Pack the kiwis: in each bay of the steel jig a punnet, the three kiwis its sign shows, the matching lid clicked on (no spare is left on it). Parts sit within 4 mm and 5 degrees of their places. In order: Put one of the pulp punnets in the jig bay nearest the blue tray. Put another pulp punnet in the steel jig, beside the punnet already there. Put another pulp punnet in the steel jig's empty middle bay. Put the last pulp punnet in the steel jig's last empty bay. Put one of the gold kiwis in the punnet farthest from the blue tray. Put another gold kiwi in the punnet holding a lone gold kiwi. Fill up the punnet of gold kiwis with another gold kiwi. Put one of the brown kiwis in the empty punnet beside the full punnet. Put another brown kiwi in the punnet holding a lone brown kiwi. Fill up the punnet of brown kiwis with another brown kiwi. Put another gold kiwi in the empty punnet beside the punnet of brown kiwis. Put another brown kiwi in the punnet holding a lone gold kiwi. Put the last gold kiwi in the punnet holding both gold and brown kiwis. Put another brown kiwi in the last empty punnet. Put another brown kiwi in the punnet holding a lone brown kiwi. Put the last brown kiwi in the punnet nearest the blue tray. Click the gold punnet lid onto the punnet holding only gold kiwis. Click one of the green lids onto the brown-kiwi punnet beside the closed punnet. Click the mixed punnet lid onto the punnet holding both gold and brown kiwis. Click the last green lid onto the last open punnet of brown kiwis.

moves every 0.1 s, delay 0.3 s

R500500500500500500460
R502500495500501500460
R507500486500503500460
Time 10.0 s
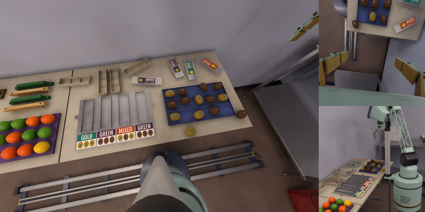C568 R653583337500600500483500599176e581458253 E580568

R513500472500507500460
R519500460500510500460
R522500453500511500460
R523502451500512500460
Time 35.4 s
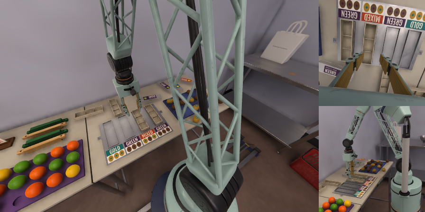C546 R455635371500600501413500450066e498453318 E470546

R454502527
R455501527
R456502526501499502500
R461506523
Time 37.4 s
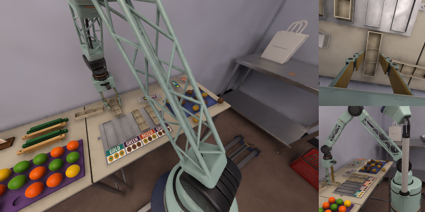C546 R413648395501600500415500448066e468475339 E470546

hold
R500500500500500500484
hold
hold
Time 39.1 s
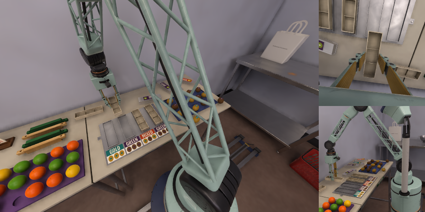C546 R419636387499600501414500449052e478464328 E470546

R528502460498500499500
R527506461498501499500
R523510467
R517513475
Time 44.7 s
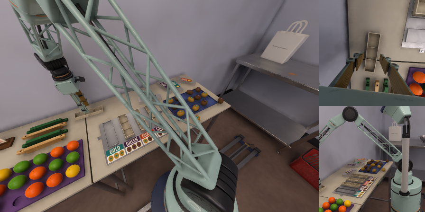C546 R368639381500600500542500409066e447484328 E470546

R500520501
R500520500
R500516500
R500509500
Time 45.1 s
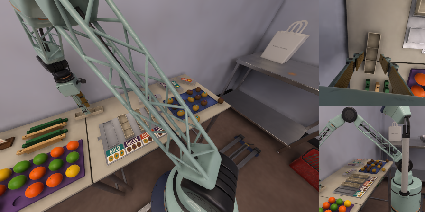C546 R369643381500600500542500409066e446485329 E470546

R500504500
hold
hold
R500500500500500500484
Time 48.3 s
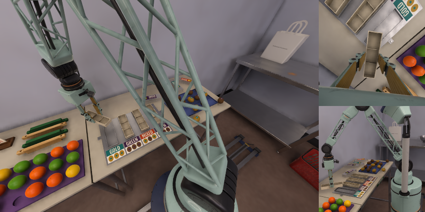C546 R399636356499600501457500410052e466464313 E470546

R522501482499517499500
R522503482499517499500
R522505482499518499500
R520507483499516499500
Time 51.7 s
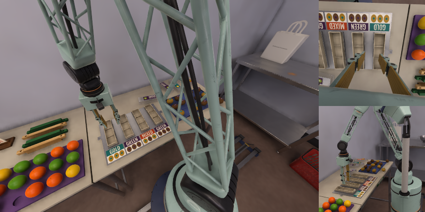C546 R428633343499600500408499461058e486452304 E470546

R542498529501518498500
R541500529501518498500
R542500530501518498500
R542501530501518497500
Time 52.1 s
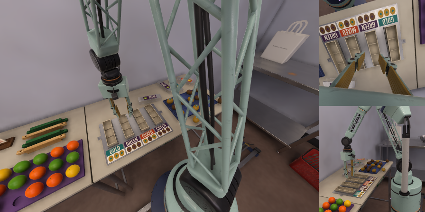C546 R449628357498600499400498491058e498449307 E470546

R542501529501517497500
R542501529501517497500
R542501529501518497500
R542501529502518498500
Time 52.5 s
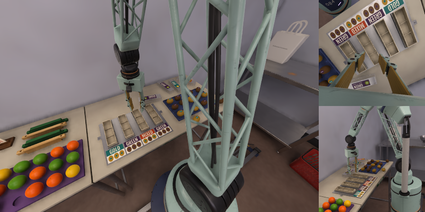C546 R467628370498600499402498518058e507449312 E470546

R542501530502518497500
R542500530501518497500
R541501530501518497500
R543501529501518497500
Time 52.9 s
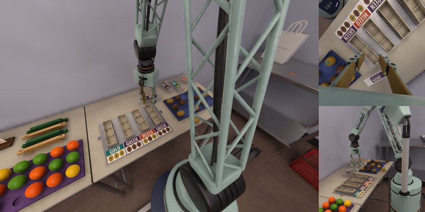C546 R483628381498600499409498541058e515449318 E470546

R542501529501518498500
R541502529502518498500
R541505528502517497500
R537509526501515497500
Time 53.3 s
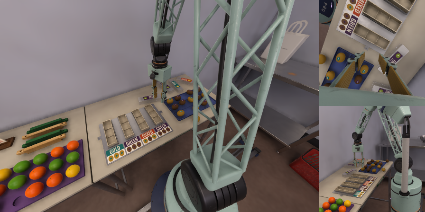C546 R503628395498600499426499567058e523450325 E470546

R531513522501513498500
R520514514501509498500
R510512507
R503508502
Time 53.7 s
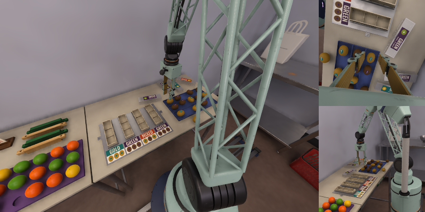C546 R520631407498600499444500583058e530453333 E470546

R501504501501501498500
R500502500
hold
R500500500
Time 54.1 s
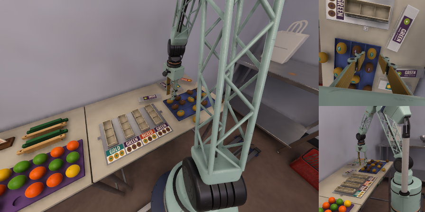C546 R524635410499600499449500586058e533456339 E470546

hold
R500501500
R500506500500501500500
R500512500500502500500
R501519500500502500500
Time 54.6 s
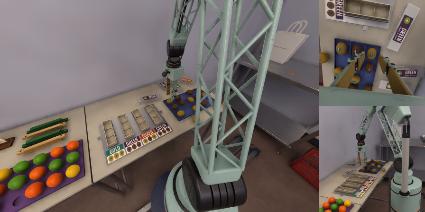C546 R524635410500600500450500586058e532456339 E470546

R501522499
R500518500
R500511499
R500505499
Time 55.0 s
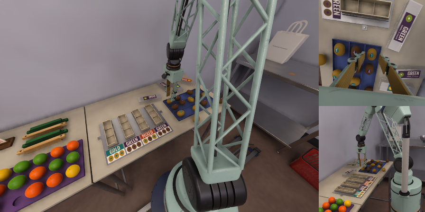C546 R524640410500600500452500587058e532458344 E470546

hold
hold
R500500501501500500481
hold
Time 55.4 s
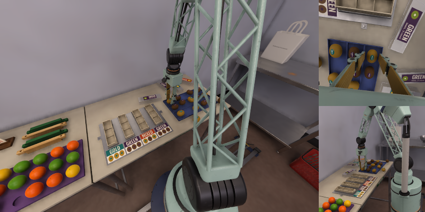C546 R524646409500600500452500588058e531461348 E470546

R500500500500500500500
hold
hold
hold
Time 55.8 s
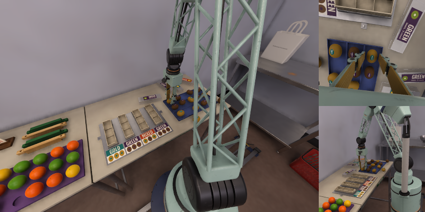C546 R524646410500600500452500588057e531461348 E470546

hold
R500500500500500500496
hold
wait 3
R500490500
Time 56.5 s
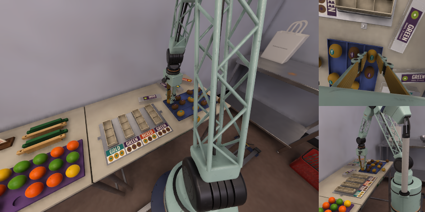C546 R524646409500600500452500588041e531461348 E470546

R498478499
R491467495500497500500
R482464491500492500500
R470473484499487500500
R460486479499484500500
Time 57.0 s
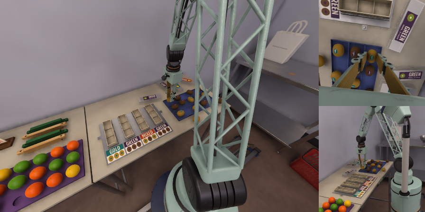C546 R524641409500600500452500588041e531459344 E470546

R455496476499482500500
R455499475499482501500
R455501477498482502500
R456501476498481503500
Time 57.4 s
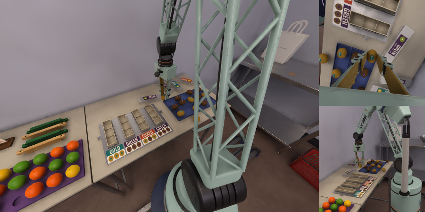C546 R511630403501600501437500578041e526452330 E470546

R456501476498481503500
R456500476499482502500
R455501477498482502500
R454501476498482502500
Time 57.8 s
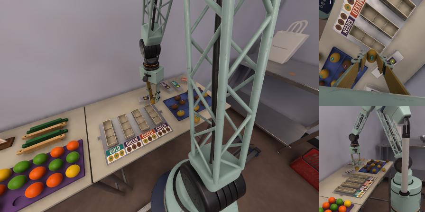C546 R489629391502600501416501554041e517451325 E470546

R455501476498482502500
R455501476499481502500
R455501476499481502500
R455501476498482502500
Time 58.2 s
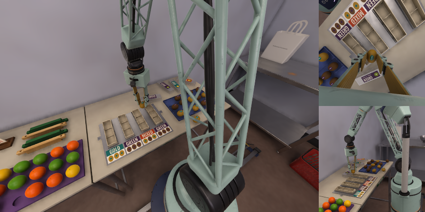C546 R469629381502600501404502529041e508451320 E470546

R455501476498482502500
R455501476498482502500
R455501476498481502500
R456501477498481502500
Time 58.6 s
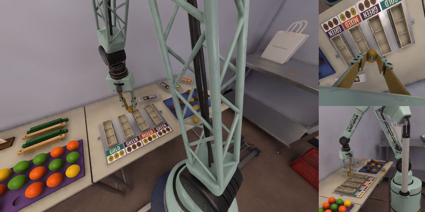C546 R450629371502600501400502501041e498452315 E470546

R455503477498482502500
R456506477499483502500
R460512479499484502500
R467517482499486502500
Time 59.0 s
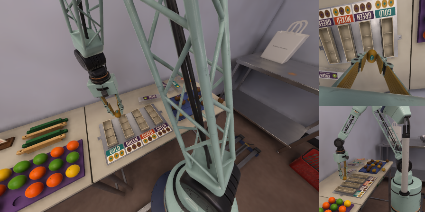C546 R430629360502600501404502473041e488454311 E470546

R479517490499492503500
R491514496499497502500
R498509499499499502500
R499505500
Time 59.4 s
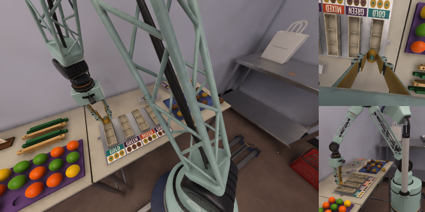C546 R416634352502600501411502454041e476458309 E470546

hold
R500501500
hold
hold
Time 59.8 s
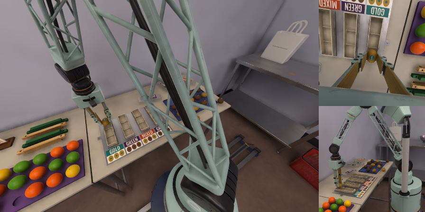C546 R413638351500600500413500451041e473460311 E470546

R500505500500499500500
R500510500
R500513500
R500511500
R500509500500500500500
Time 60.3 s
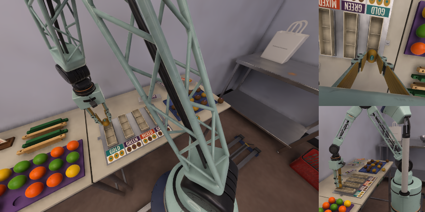C546 R413640351500600500413500451041e473460311 E470546

R500506499500500500516
hold
hold
hold
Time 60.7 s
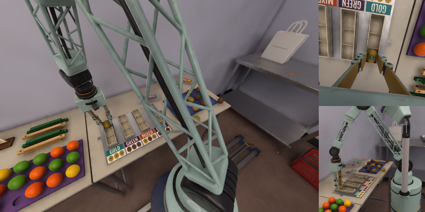C546 R413644351500600500413500451041e469463313 E470546

hold
hold
hold
hold
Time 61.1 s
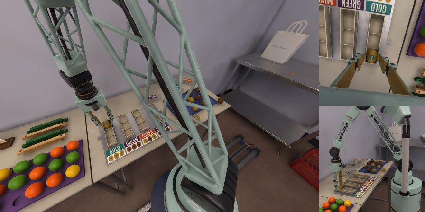C546 R413644351500600500413500451057e469463313 E470546

R500491500
R502480501
R513469503500504500500
R525466505499509500500
R538473507499513500500
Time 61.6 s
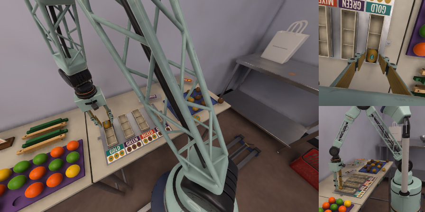C546 R413642351500600500413500451057e470462313 E470546

R546485509500516499500
R550494511500518499500
R551497511500518499500
R552499511500518498500
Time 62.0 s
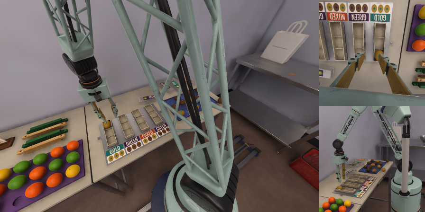C546 R426629354499600500407499464057e484454308 E470546

R551500510500518498500
R551501510500518498500
R552501510500518497500
R552501510500518497500
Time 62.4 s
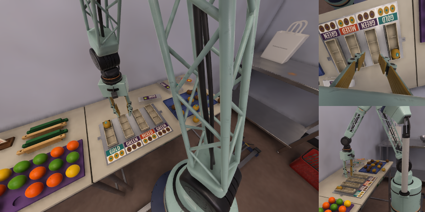C546 R448628358498600500400498491057e498449308 E470546

R552500510501518497500
R552501510501518497500
R551500511500518497500
R551501511500518497500
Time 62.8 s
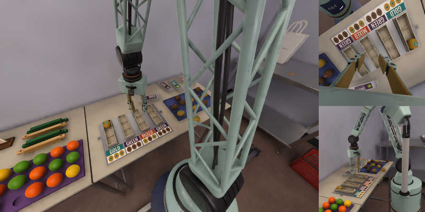C546 R471628363497600499402498519057e510447308 E470546

R552501510501518497500
R552501510501518497500
R551500511500518496500
R552501510500518496500
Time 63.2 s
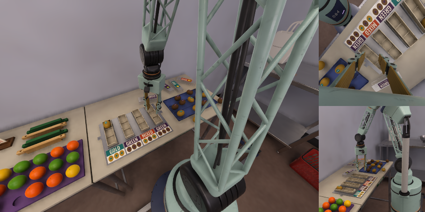C546 R491628367497600499409498542057e521445308 E470546

R552501510501518496500
R552502510501518497500
R551504510500518497500
R547509509500516496500
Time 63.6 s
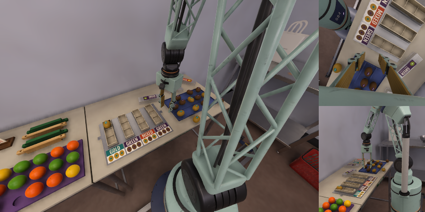C546 R516628371497600500426498568057e530444309 E470546

R538513508500513496500
R524514504500508496500
R512513502500504496500
R503509501
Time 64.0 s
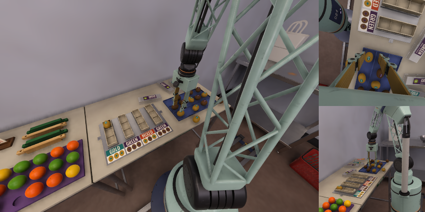C546 R537630376497600500446498584057e539445313 E470546

R501504500
R501501500
hold
hold
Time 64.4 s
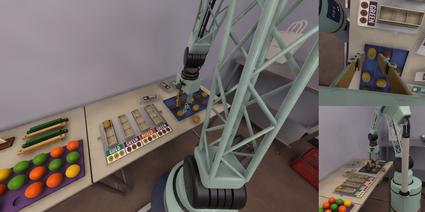C546 R541635376499600500451500587057e541447319 E470546

hold
R500507500500501500500
R500515501
R500521501
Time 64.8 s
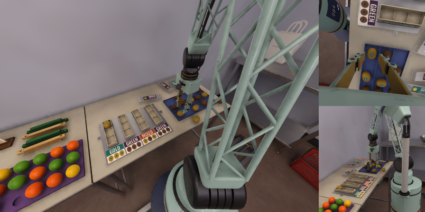C546 R542635377500600500451500587057e541447319 E470546

R500521500
R500516500
R500510500
R500504499
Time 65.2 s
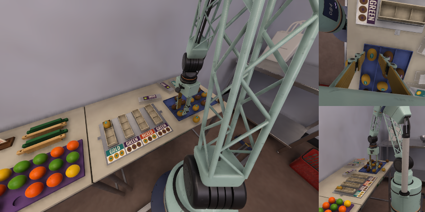C546 R542642377500600499452501587057e541450326 E470546

hold
hold
R500500501500500500482
hold
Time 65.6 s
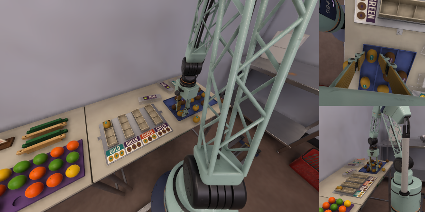C546 R542646376500600500452500587057e541452332 E470546

hold
hold
hold
hold
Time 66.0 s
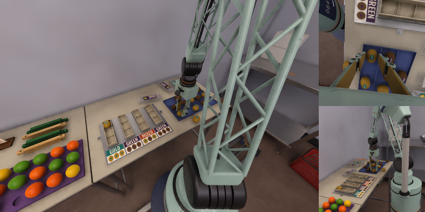C546 R542646377500600500452500587045e541452332 E470546

R500500500500500500496
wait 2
R500490500
R499479499
R491467496500497500500
